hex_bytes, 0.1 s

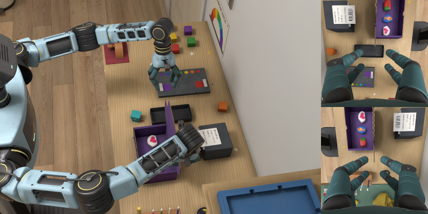R 101 1250 717, -3 96 28, 99 -2 16, 24, tips 19 -20 131, 19 20 131, -19 20 131, -19 -20 131. L 47 1259 1045, 7 95 -30, -99 2 -17, 46, tips 19 31 131, 19 -31 131, -19 -31 131, -19 32 131. Base. Camera 1492, 2 80 59, 100 -2 0

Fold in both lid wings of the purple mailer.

7FF7F984E800800800C7E80080080080080080080080080080080080080680D8508008008009AC8007D680080082980080082D7FF8007DC800800800800
